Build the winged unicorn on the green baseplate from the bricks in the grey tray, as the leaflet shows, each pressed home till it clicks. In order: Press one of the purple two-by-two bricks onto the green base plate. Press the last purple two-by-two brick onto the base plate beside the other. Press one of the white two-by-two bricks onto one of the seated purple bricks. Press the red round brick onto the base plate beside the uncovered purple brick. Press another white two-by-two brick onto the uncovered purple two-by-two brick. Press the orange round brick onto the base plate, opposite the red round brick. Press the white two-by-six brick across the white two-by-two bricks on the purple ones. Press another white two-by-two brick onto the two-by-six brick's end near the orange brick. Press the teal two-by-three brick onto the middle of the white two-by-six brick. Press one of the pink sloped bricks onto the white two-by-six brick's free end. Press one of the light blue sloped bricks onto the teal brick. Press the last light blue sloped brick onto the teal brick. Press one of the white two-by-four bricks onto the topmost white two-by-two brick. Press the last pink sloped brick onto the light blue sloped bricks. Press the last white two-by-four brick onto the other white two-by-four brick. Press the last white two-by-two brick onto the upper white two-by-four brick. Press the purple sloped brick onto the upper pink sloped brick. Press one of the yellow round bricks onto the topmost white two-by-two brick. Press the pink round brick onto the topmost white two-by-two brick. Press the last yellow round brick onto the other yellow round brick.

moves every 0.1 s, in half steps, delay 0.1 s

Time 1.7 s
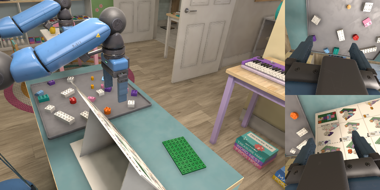C532 R480592398500600500553500415094e412557364 L412596500500600500553500415094e348559457

hold
E508498
E529494
E560488
E592482
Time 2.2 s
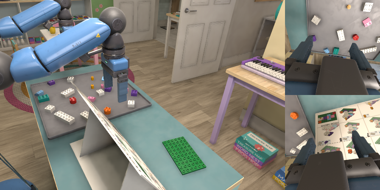C532 R480592398500600500553500415094e412557364 L412596500500600500553500415094e348559457

E620477
E639473
E648471
E646472
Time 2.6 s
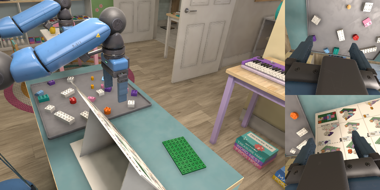C532 R480592398500600500553500415094e412557364 L412596500500600500553500415094e348559457

E634474
E612478
E581484
E547491
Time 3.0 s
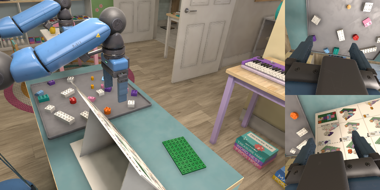C532 R480592398500600500553500415094e412557364 L412596500500600500553500415094e348559457

hold
hold
hold
hold
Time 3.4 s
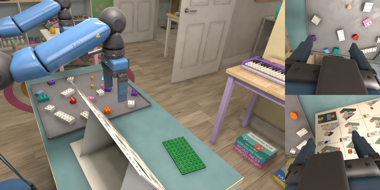C532 R480592398500600500553500415094e412557364 L412596500500600500553500415094e348559457

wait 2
R498488508503498495500 L489510493
R494476515507496487500 L477520484
R489462520509494480500 L463530476
R484450525512494476500 L454536470
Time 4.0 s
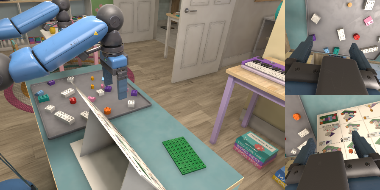C532 R479588400507600504555499416094e408559363 L409599497500600500553500415094e343563454

R479446526514494477500 L450536469
R480448522514494477500 L454532470
R484460517511494482500 L465524477
R489472512507496487500 L475516484
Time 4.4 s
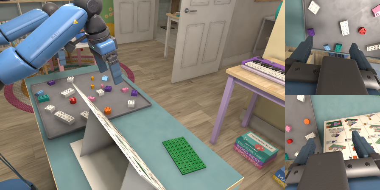C532 R475577406524596514558497419094e402562362 L398607491500600500553500415094e333567447

R494486507 L487508493
hold
R500500500
hold
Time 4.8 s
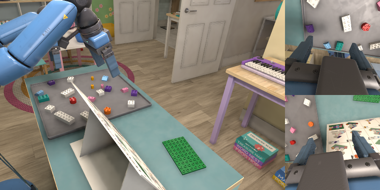C532 R474574407528595517559497419094e401562362 L396608489500600500553500415094e331568446

hold
B500502499
B499506499
B498511498
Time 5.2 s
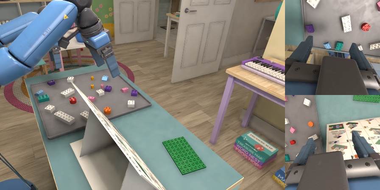C532 R474574407528595517559497419094e400562363 L396608489500600500553500415094e331568447

L498500501 B497516496
B497521495
B496525495
B496528494
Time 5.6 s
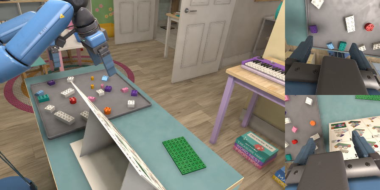C532 R469574411528595516558497419094e394562368 L392608494500600500552500414094e326568454

B495531493
B495535492
B494539491
B494543490
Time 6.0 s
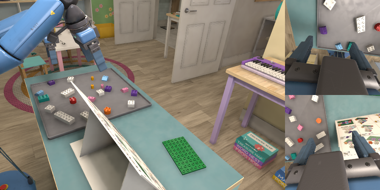C532 R460574419528595516556497417094e384562378 L385608504500600500550500413094e317568466

B493546489
B493548489
B493550489
B493553488
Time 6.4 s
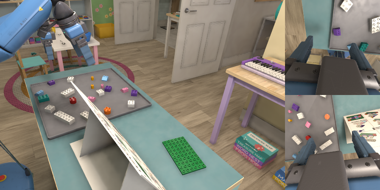C532 R449574429529595515554497416094e374562389 L377608516500600500547500412094e310568478

B492555487
B492556487
B492557487
B492558487
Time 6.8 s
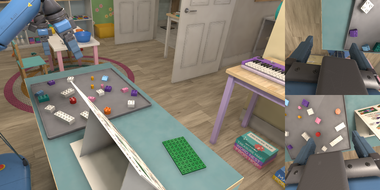C532 R434574445529595514550497413094e355562410 L366608535500600500543500410094e295568502

B491558487
B491558487
B491558487
B492558487
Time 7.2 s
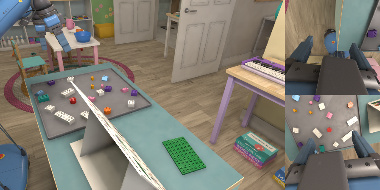C532 R420574460530595512546497411094e339562429 L355608554500600500539500408094e283568524

B492557487
B492555487
B492554488
B492552489
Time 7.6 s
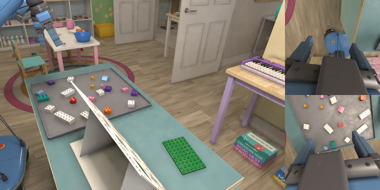C532 R407574476530595511543497410094e325562448 L346608572500600500536500407094e273568544

B493550489
B493547489
B494544490
B494541491
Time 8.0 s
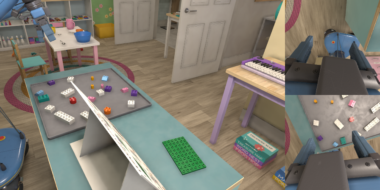C532 R396574490531595510540497408094e314562465 L338608588500600500533500405094e265568563

B494538491
B495534492
B496530493
B496526494
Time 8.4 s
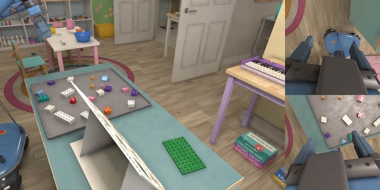C532 R388574501531595509537497407094e306562477 L333608600500600500530500405094e259568576

B496523495
B497518496
B498514497
B499509498
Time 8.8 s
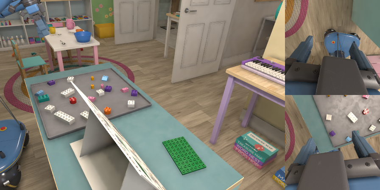C532 R384574507531595509536497407094e302562483 L330608607500600500529500404094e257568583

B499505499
B500502499
B501502498
B503505496
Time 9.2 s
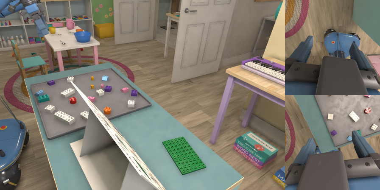C532 R383574508531595509535497407094e301562485 L330608609500600500528500404094e256568585

B505508494
B508511492
B509514490
B511517488
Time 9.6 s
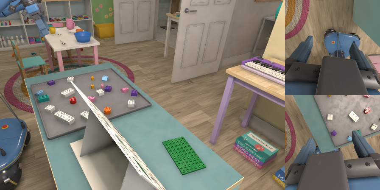C532 R384574509531595508533497406094e302562488 L333608611500600500526500404094e260568589

B512519486
B514521484
B515523483
B517525481
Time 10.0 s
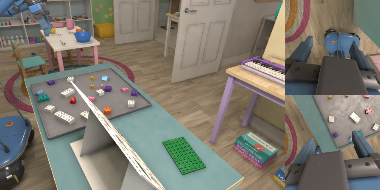C532 R387574512532595507529497404094e304562495 L340608616500600500522500402094e266568598

B519528479
B521531477
B522533475
B523534474
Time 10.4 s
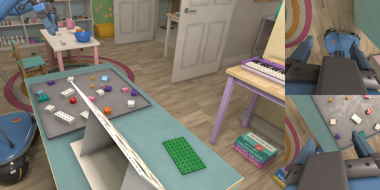C532 R391574516532595505523497403094e307562505 L352608623500600500515500401094e277568611

B525537472
B527539470
B528541469
B529542468
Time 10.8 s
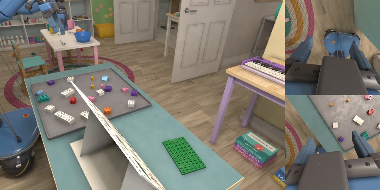C532 R396574521532595502514497401094e312562518 L367608631500600500506500400094e292568626

B530544467
B532546465
B533548464
B534549462
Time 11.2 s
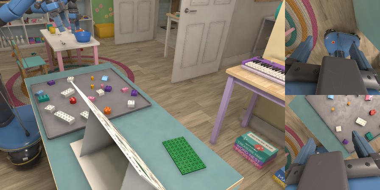C532 R404574527532595498503497400094e320562532 L386608639500600500496500400094e311568642

B534550461
B535551461
B537553460
B538554459
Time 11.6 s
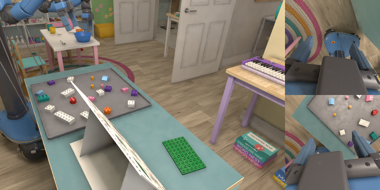C532 R413574531532595494491497400094e330562548 L408608645500600500484500401094e335568657

B538555458
B538555458
B539556458
B540557457
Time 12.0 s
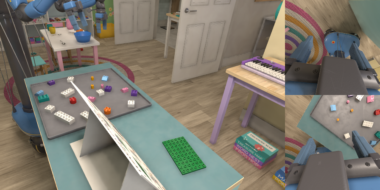C532 R423574536531595490478497402094e343562562 L434608648500600500471500404094e362568670

B540557456
B540557456
B540557456
B540558456
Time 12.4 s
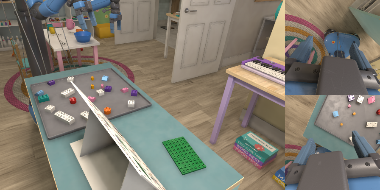C532 R434574538529595486465497406094e359562576 L460608649500600500458500409094e392568680

B540558456
B540557456
B541557455
B539559455
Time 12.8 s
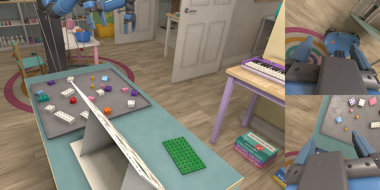C532 R447574539527595482453497412094e375563587 L488608644500600500446500416094e422568686

R484496508500500497500 B538558456
B538556458
B538554459
R493498503 B537553460
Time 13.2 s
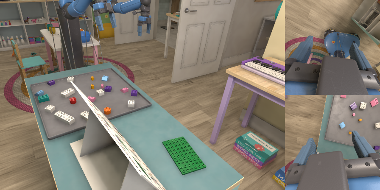C532 R457573539525594479441497419094e392564598 L512608639500600500435500424094e452569689

B538553460
B538552460
B537551461
B535550462
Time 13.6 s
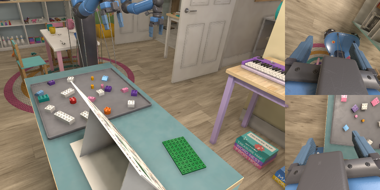C532 R468574536522595476432497427094e410564603 L535608628500600500426500433094e481569687

B533549463
B532546464
B531545466
B528544467
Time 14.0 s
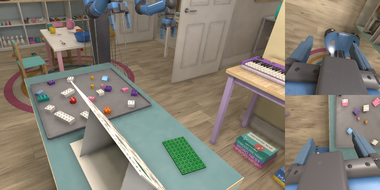C532 R476573535519594473424497436094e428563605 L553608618500600499419500441094e508569680

B526542469
B527540470
B528538471
B527536472
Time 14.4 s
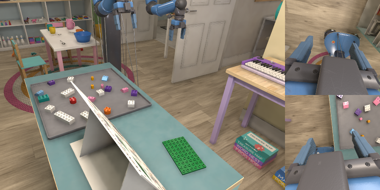C532 R484574532516595472418497443094e443562606 L568608608500600500414500450094e530568672

B524534474
B521532476
B519530478
B517527479
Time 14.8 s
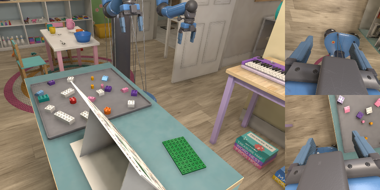C532 R490574528514595471414497450094e454562605 L580608597500600500410500457094e546568665

B516525481
B515523483
B514520485
B512517487
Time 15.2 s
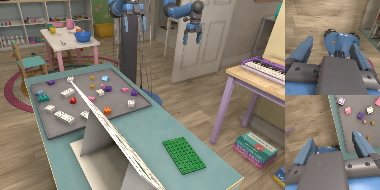C532 R494574526512595470411497455094e462562605 L588608589500600500408500462094e557568660

B510515489
B508512491
B506509493
B504507495
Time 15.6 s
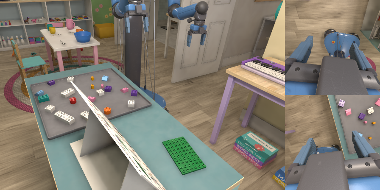C532 R496574524511595470409497458094e466562604 L592608585500600500406500465094e563568656

B502505497
hold
B502501499
B503501498
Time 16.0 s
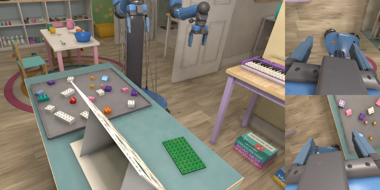C532 R497574524511595470409497458094e468562604 L594608583500600500406500465094e565568655

B505503496
B508504495
B510506494
B512507493
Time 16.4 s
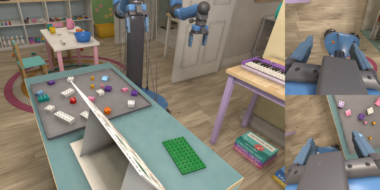C532 R496574522511595469409497459094e468562603 L594608581500600500406500467094e566568653

B514508492
B516508490
B517509489
B519510487
